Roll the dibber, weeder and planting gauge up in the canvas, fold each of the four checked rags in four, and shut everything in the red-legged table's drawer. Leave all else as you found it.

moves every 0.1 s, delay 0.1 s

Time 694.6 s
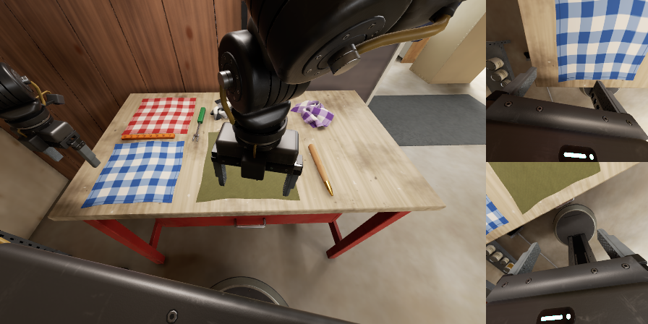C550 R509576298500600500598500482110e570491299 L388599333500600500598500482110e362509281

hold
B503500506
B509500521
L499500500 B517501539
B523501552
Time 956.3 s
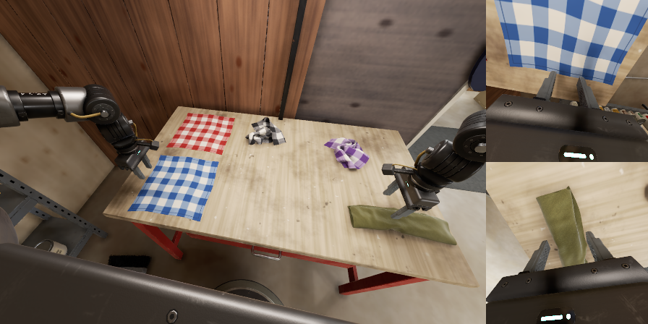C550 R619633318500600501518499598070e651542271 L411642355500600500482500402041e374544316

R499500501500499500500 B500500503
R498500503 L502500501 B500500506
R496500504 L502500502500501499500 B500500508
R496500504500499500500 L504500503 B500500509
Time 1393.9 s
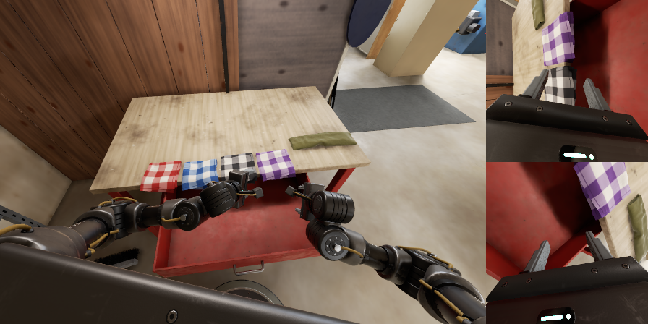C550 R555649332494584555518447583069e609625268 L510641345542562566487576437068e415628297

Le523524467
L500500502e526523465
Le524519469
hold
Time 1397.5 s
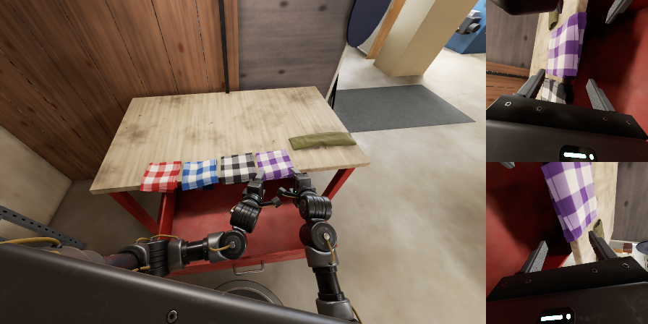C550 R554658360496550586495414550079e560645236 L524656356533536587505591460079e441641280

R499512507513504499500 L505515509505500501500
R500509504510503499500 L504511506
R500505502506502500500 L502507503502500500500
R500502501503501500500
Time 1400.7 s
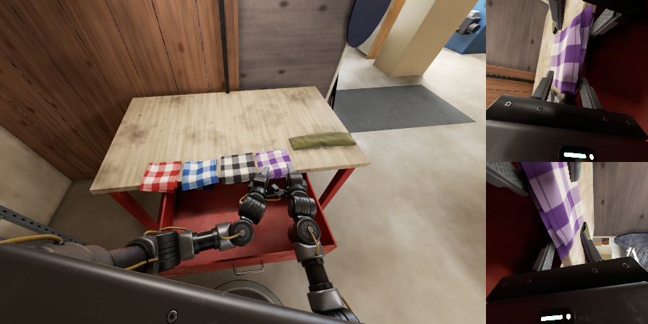C550 R552657369502534594496406534048e557644240 L529657365533531589505594466047e446639285

R500496499 L500496499
R500498502500500500495 L500497501500500500496
R500499504 L500499504
R500500505 L500500505
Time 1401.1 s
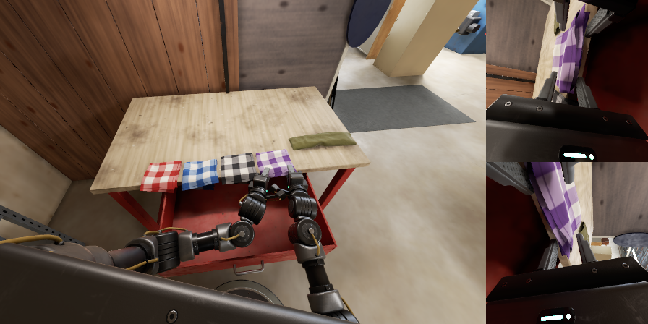C550 R552655369502534594496406534037e557644241 L529655365533531589505594466037e446639285

R499500504 L499500505
R499501503 L499500503
hold
hold
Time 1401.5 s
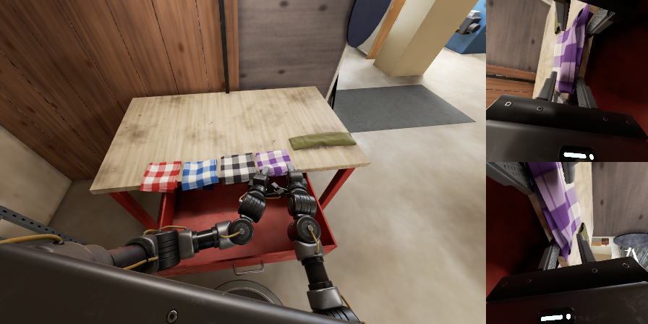C550 R552656370502534594496406534037e557644242 L529656367533531589505594466037e446638286

hold
R500500499500500500497 L500500499500500500497
R501500498500500500494 L500501498
R501501496 L501502496500500500493
R501502495500500500492 L501502495500500500492
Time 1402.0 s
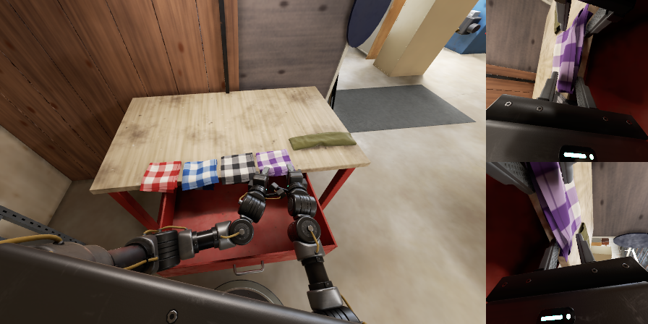C550 R552656370502534594496406534031e558644241 L529656366533531589505594466030e446638285

R500502494 L501502495e500500500
R500502495500500500493 L501502495500500500493
R501502496 L500502496
R501503497500500500494 L500503496500500500494
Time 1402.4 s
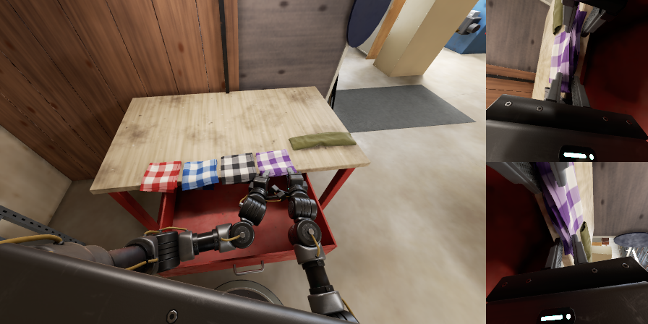C550 R552657368502534594496406534019e558644239 L529657364533531589505594466019e446639285

R501503497 L500503497
R500503497500500500495 L500503497500500500495
R500503497e497500496 L500503498
R500503498501500500495 L500503498500500500495
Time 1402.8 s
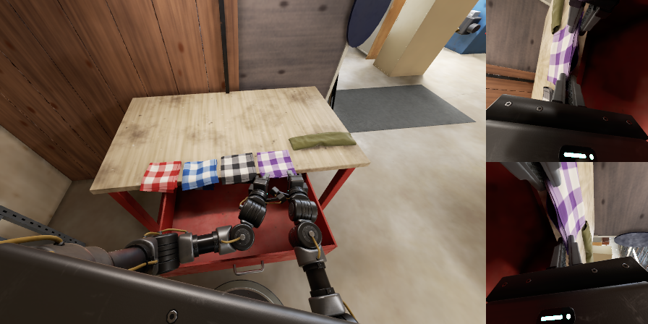C550 R552658367502534594496406534007e557644238 L529658363533531589505594466007e446639284

R500503498 L501503498
L500503498
R501502499
L500501500
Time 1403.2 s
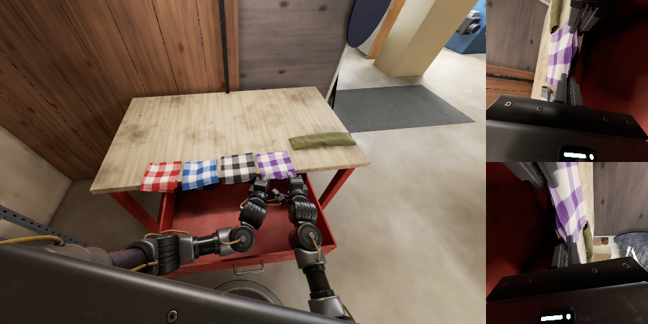C550 R552659366502533594496406533005e557644237 L529659362533531589505594466004e446639283

R500501500
hold
hold
hold
R500501500
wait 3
L500501500
hold
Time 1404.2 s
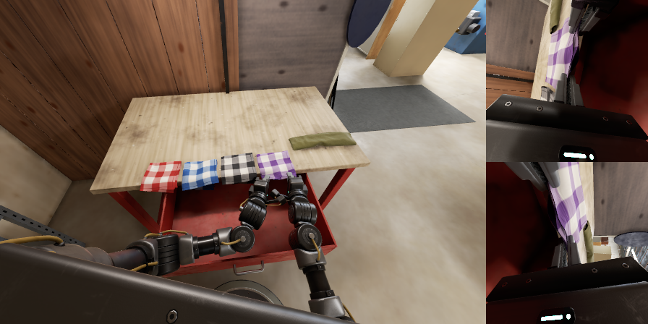C550 R552659366502533594496406533005e557644237 L530659362533531589505594466003e446639283

hold
hold
Le499497508
Le496492520
L500500501e495487530
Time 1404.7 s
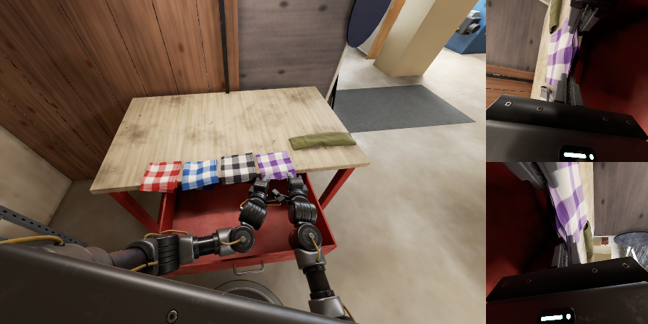C550 R552659366502533594496406533005e557644237 L530659362533531589505594466003e445638287

Le496485532
Le498483532
Le500482531
Le503480530
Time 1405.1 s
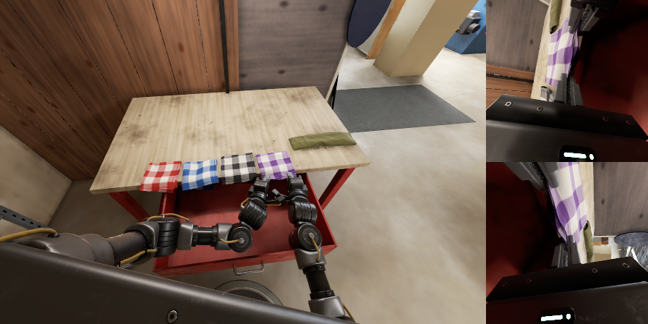C550 R552659366502533594496406533005e557644237 L530659362533531589505594466003e444631299

Le505480529
Le507479527
Le508479526
R500498501499500500500 L500497501e506483519
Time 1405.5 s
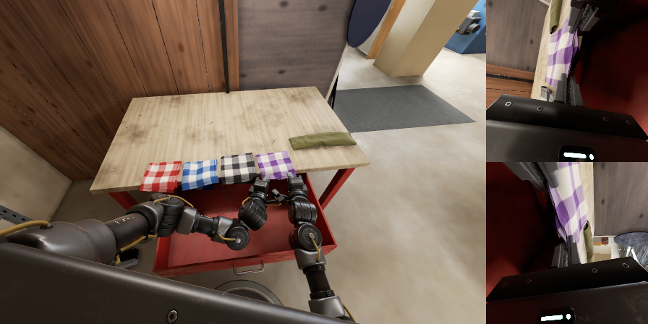C550 R552659366502533594496406533005e557644237 L530659362533531589505594466003e447623311

R500496501498500500500 L500495501499500500500e502490511
R501490501497500499500 L501491501498500500500e499493507
R501486501496500499500 L501486502497500500500
R501480503495500500500 L501480504495500499500
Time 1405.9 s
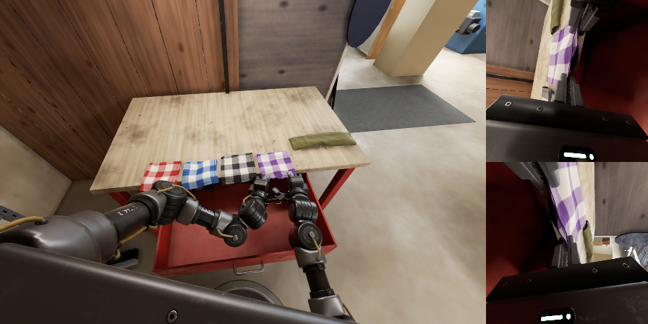C550 R553657366502536593495407536004e557644239 L530657363533532589505593464003e447619315

R501476504495500500500 L501476504494500499500
R502473504494500499500 L502473505493500499500
R503473503492500498500e507497522 L503474504492500499500
R503472502491500498500e510495527 L503472504491500499500
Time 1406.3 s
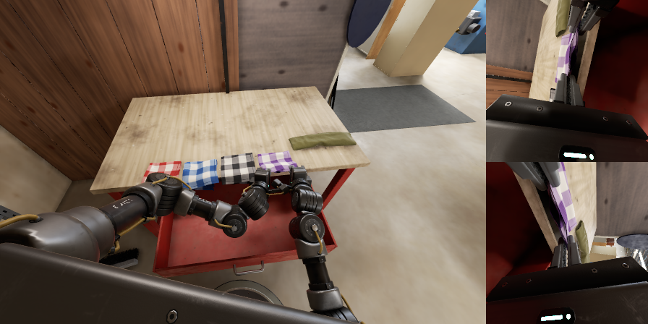C550 R553647368502544590494410544004e557643245 L530647364533540585506590456003e443614320

R505473502490501499500 L504473502491500499500
R504473502490501499500 L504473501490500499500
R504473501489500499500 L504474500489500498500
R504475500489500498500 L504475499490500498500
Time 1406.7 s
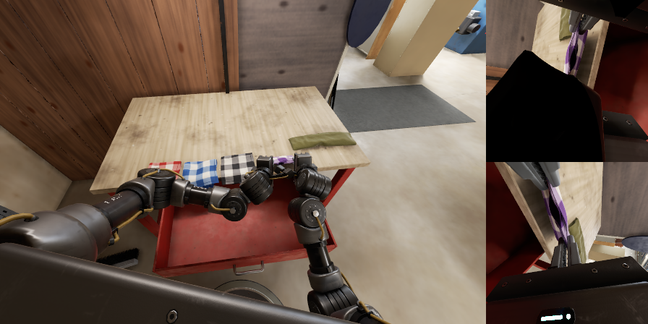C550 R555635368504555583493417555004e561639259 L532636365534551579507582444003e440616318

R504478499490500499500e564469561 L506478498491500498500
R508484496491500499500e578462556 L507483496492500499500
R512490493492500499500e573462540 L509489493493500499500
R513495489493500499500e554473520 L509493490495500499500
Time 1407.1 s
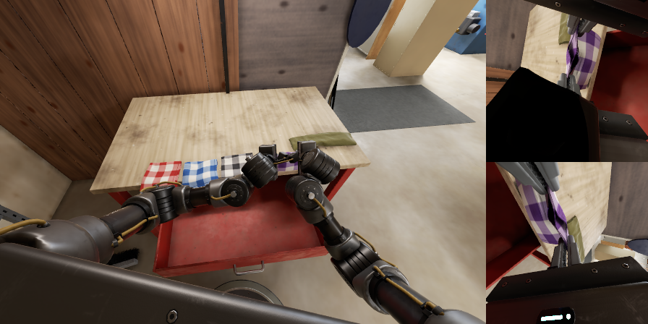C550 R557627367504565576491425565004e588626280 L534628364535560572509574434003e446623310

R511499487494500500500e534486504 L509497488496500500500
R509504488495500500500e518497494 L508503489496500500500
R509509490496500499500e507504490 L508508491496500499500
R508514494496500499500e497510488 L507514494496500499500
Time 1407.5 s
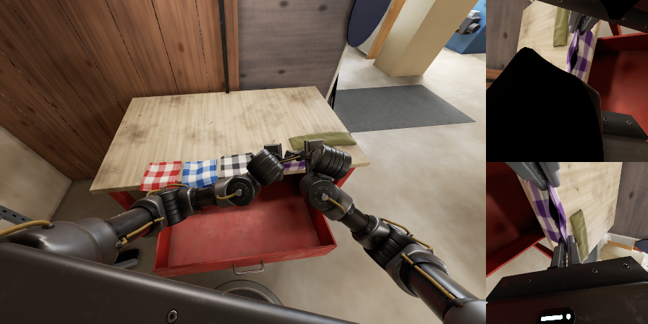C550 R561627363505571571491430571004e598623280 L538627360535564568509570429003e451624309

R506518497496500499500 L506518497496500500500
R504522499496501499500 L504522499496500500500
R503523501497501499500 L503524500496500499500
R504525501496500499500 L503525500496500499500
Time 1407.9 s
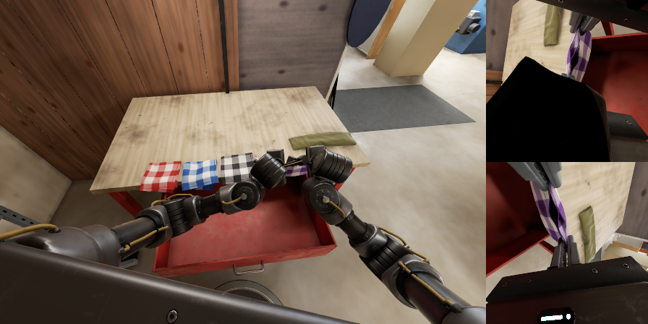C550 R563635361506574567490434574004e591629274 L540635358536568564509566425003e454629301

R504525501496500500500 L504525500496500499500
R504524502496500500500 L503524501497500500500
R503523503496500499500 L502523502496500500500
R502521503496500499500 L501520504496500499500
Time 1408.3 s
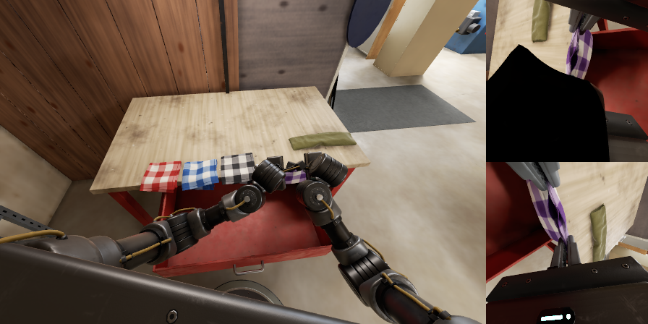C550 R565645362505578562490438578004e576635268 L542645359537570561510562422003e458634292

R502520504496501499500 L502519504496500499500
R502518504496501499500e478501499 L502518504496500500500
R501517504496500499500e480499501 L502517504495500500500
R501515504496500499500e485499502 L501515504496500499500
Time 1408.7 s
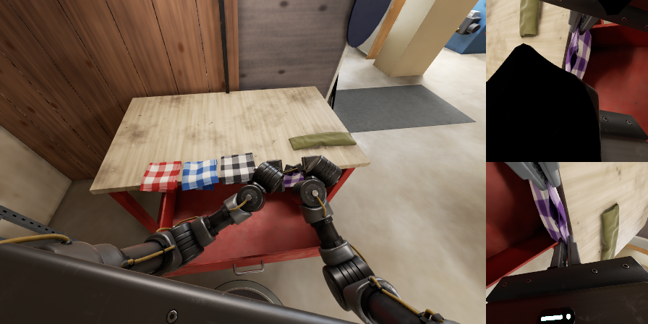C550 R565653364507581558490443581004e567636267 L542653361537574556510557419003e463635286

R501513504496500499500e492499503 L500513503497500499500
R501509503e495499502 L500509503498500500500
R500506501498500500500 L501505502498500500500
R500503500 L500503501
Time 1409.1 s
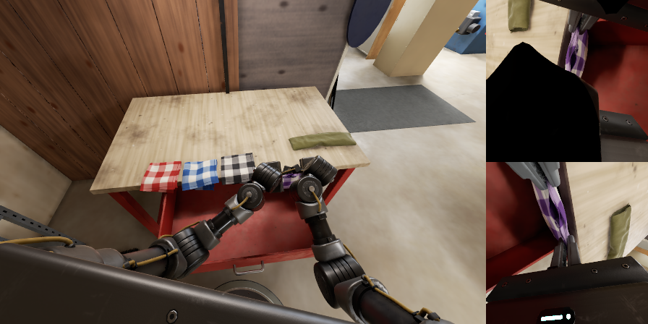C550 R566658365507584554489447584004e564635268 L543658362538576553510554416003e465636284

hold
R500500500
hold
hold
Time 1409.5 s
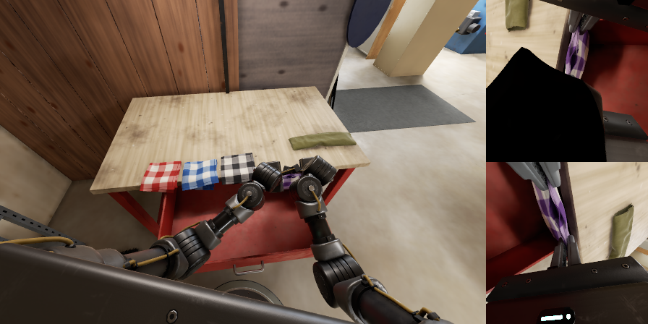C550 R566659365507584554489447584004e564635268 L543659362538576553511553416003e466636283

hold
hold
hold
hold
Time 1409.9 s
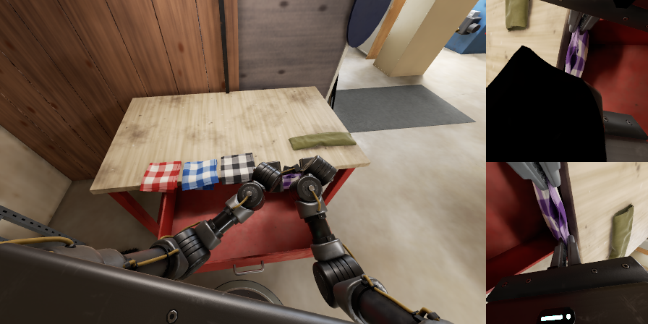C550 R566659365507584554489447584004e564635268 L543659362538576553511553416003e466636283

R500501499 L500500499499500500500
R500502498499500500500 L500502497e498500501
R500504495498500500500 L500504495498499500500e496501501
R500506493497500499500 L500506493498500500500e496502499
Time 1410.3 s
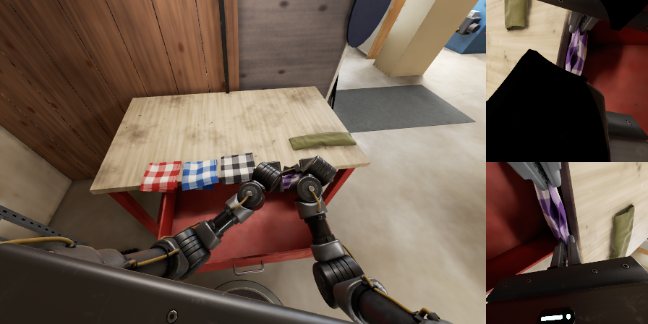C550 R566659365507584553489448585004e564636268 L543659361538577552511552416003e465636284

R500508490497500499500 L501508490497500499500e498503495
R501510489497500500500 L500510488496500499500e498503493
R501512488496500500500 L500511487496500499500
R500512488495500500500 L500512488496500500500
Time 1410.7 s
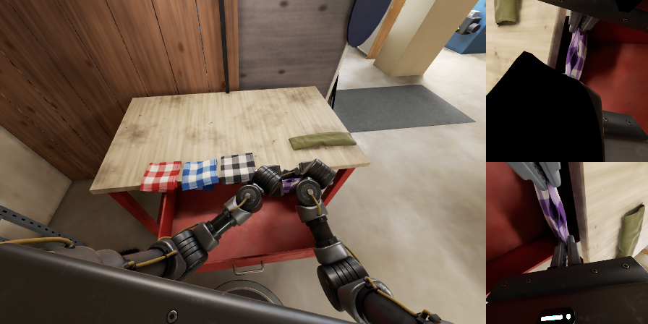C550 R566663361508586550489451587004e567637266 L543663357538578549511549413003e464637281

R501513488495500499500 L501513488495500500500e499502495
R502514488496500499500 L501514488495500500500e498503495
R501515488496500500500 L501515488495500499500e498503494
R500515487495500500500 L501515487495500499500e498503494
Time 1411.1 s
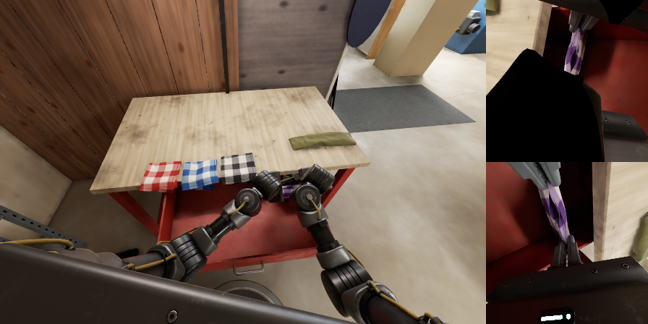C550 R566668356508589544488457589004e569638263 L543668352538581544512543411003e463638279

R501514487495500499500 L501515487495500499500
R502515487495500499500 L501516487495500500500
R502516487495500499500 L502516486495500499500e499502495
R502516486495500500500 L502515486495500499500
